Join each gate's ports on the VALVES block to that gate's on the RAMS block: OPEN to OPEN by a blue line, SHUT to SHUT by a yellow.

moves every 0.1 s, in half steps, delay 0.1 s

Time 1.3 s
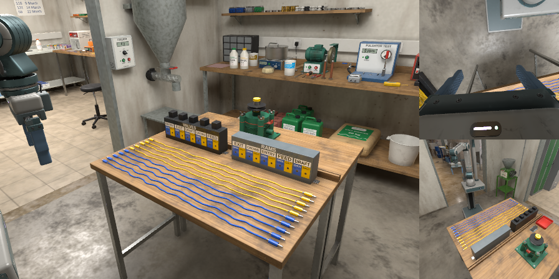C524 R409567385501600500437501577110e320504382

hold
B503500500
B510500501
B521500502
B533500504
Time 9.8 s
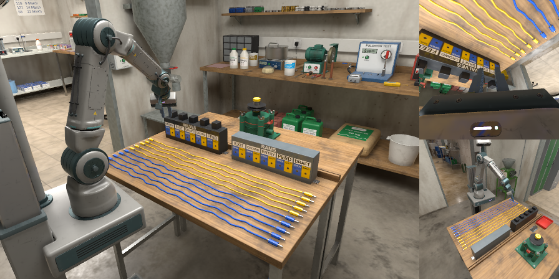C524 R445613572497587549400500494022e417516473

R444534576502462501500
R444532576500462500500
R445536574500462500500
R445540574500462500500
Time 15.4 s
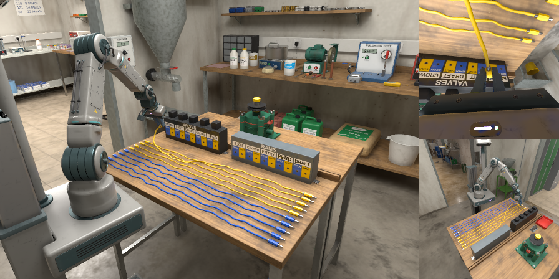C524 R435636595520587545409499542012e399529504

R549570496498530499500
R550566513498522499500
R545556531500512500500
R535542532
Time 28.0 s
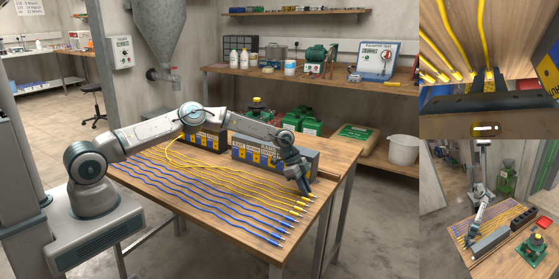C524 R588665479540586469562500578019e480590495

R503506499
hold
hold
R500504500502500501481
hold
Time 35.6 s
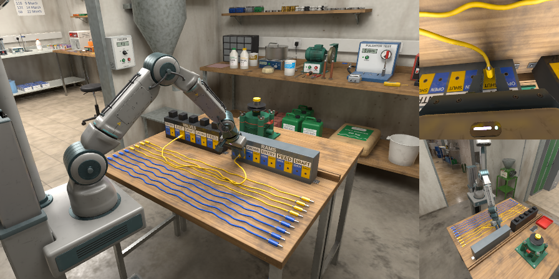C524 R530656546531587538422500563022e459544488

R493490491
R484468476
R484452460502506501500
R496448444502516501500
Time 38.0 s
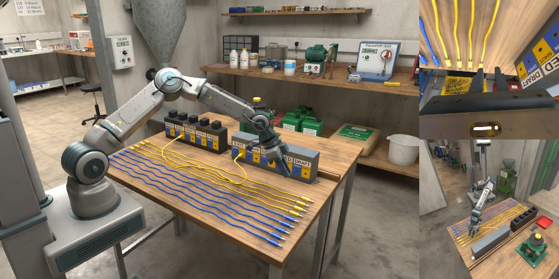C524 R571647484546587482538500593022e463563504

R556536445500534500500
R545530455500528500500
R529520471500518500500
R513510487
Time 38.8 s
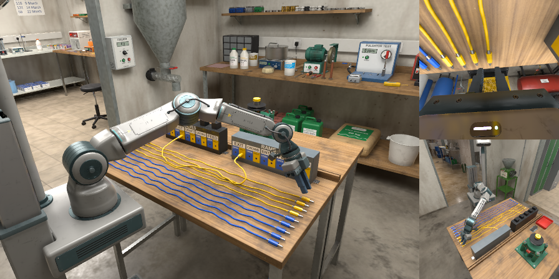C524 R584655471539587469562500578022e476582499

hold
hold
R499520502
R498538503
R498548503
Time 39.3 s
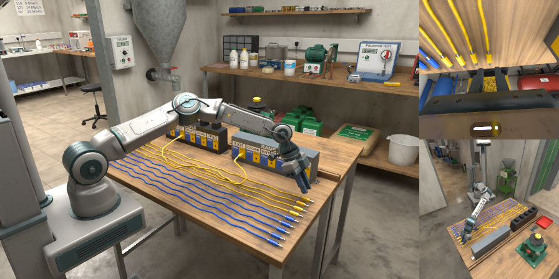C524 R584656472540586469562500578022e476583499

R499542502500498500500
R500530500
R500520500
R500510500
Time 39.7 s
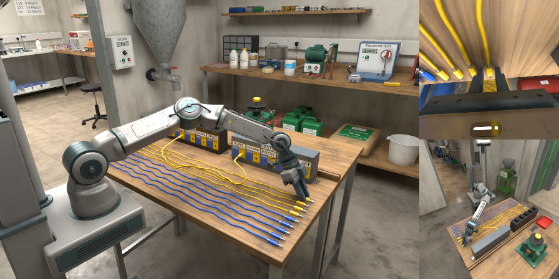C524 R584665472540586469561500579022e477587499

hold
hold
R500504500502500501478
Re501508503
hold
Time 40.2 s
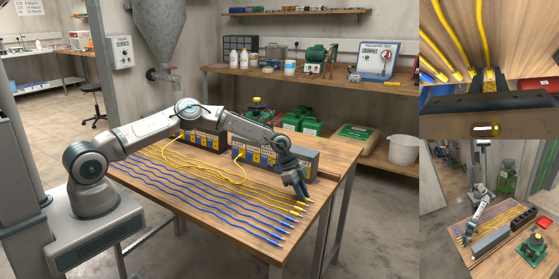C524 R584666472540586469561500579019e477587499

hold
hold
hold
R497478505500496500500
R493448508500490500500
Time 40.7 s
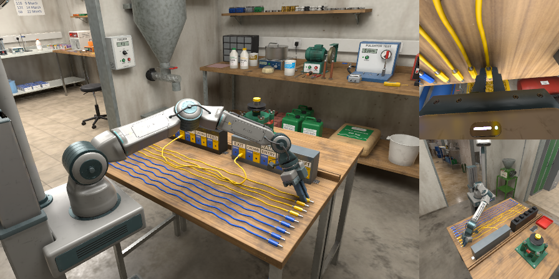C524 R584666472540587469562500579012e477588500

R489412510500482500500
R486402512500476500500
R484412516500470500500
R484430516500464500500
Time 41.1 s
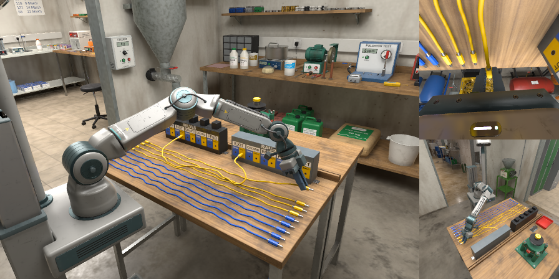C524 R582651474543586474552500585012e473575500

R486452515501462503500
R488464512501462503500
R488474512500462500500
R487474513501462498500
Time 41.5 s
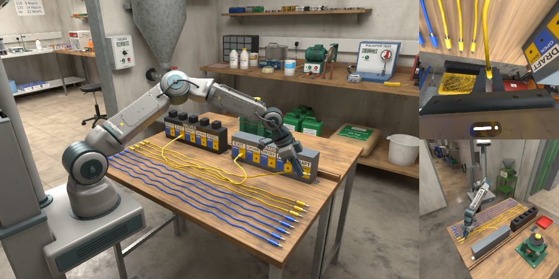C524 R579640477547587486528500596012e468561495

R487474513500462500500
R487474513502462501500
R486478515502462501500
R486482515500462500500
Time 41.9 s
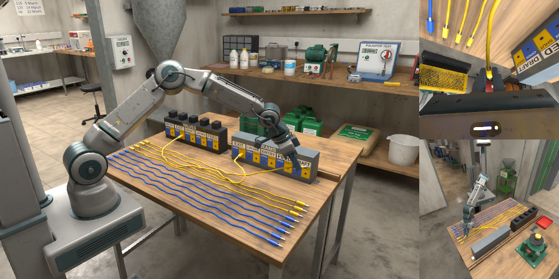C524 R576635479550587499502500600012e466550487

R485488517500462500500
R485494517500462500500e498478464
R483500518502462501500e501484466
R481508521502462501500
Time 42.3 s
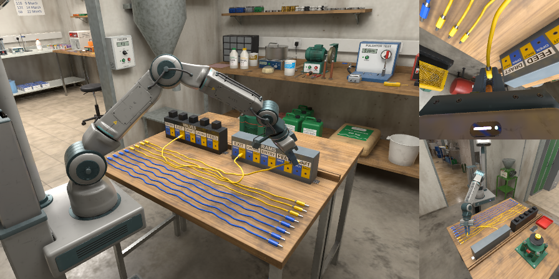C524 R573632483548587512475500597012e465544478

R481518521500462500500
R480526523500462500500
R478538526500462500500
R475546527503462499500
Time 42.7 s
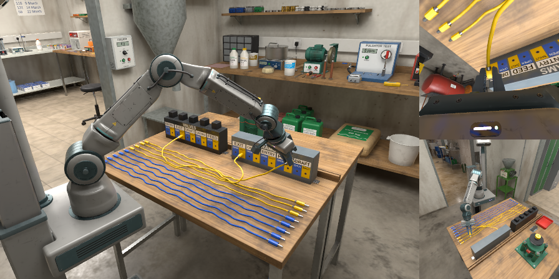C524 R569635487543587525450500587012e466543471

R475550527503462499500
R478552529500464500500
R493556540500470500500
R510558550500478500500
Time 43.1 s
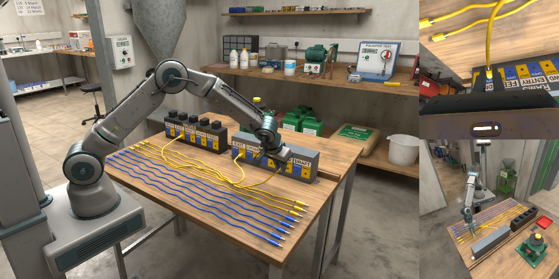C524 R565645493535587536429500570012e471546465

R523550548500488500500
R525538540
R516518524500498500500
R507506509
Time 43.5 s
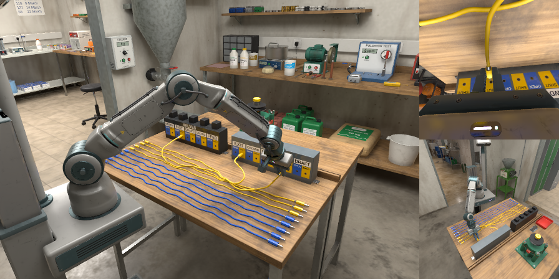C524 R568655502531587539422499562012e477556468

hold
hold
R506500506498502499500
R511498513
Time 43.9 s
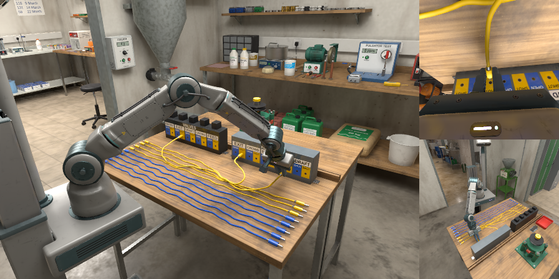C524 R569656503530587539421499562012e478557469

R515498518
R513498517
R512500514
R511500513
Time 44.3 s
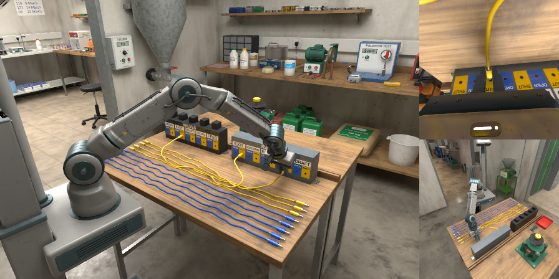C524 R571656506531587539422500563012e478559471

R511500516
R515500518
R523500525504502498500
R525500529
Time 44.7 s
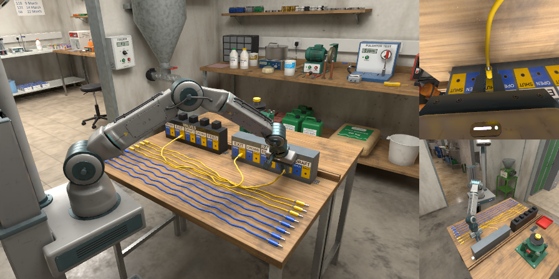C524 R573656509531587538422500562012e480562473

R524500526501502498500
R519500518499502497500
R509500508
R502498501
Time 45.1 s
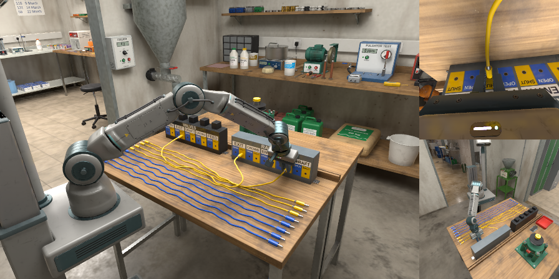C524 R575656511529588538422499562012e480565475

R501498498
hold
R501498498
hold
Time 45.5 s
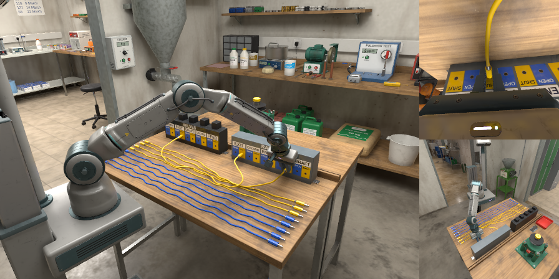C524 R575656511531587538422500563012e480564474

hold
hold
R499498497
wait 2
R499498497500500500510
hold
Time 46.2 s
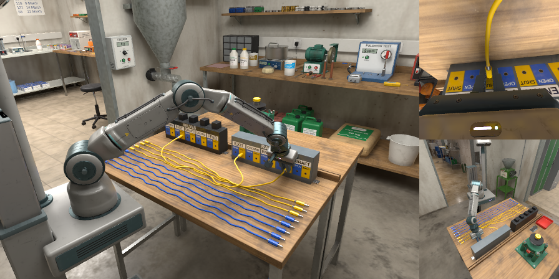C524 R575656511531587539422500563012e480563474

hold
R498500499
R492488493
R479466481
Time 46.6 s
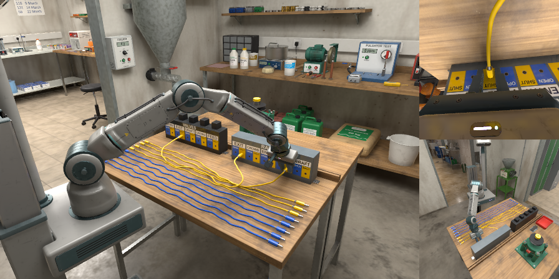C524 R575656510531587538422500563022e480563474

R458448477501496498500
R432444490501490498500
R410454512500484500500e445424491
R397466532499480502500e442432501
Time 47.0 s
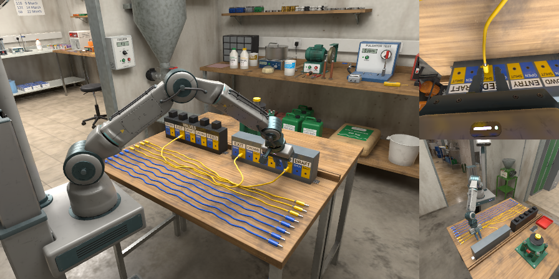C524 R567647507531586540420501560022e474551470

R392478546499478502500e445440503
R392480550502478501500e447446499
R392482550502478501500e450454498
R394484554499476502500
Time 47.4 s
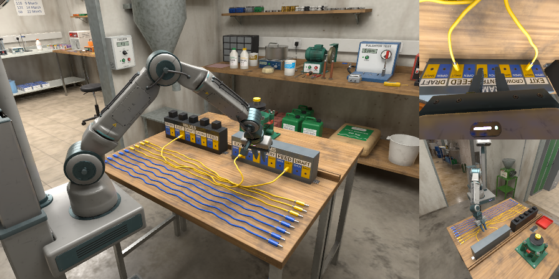C524 R545641515525586544412500548022e462538470

R396488559499472502500
R399490561500470500500
R398492563500470500500
R399492566499470502500
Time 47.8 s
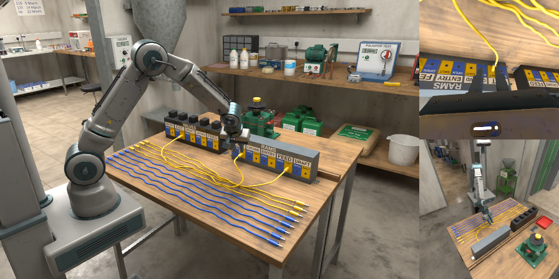C524 R524639527516586548405500531022e453531470

R401496569499468502500
R405496571500466500500
R405498571500466500500
R404498573502466501500
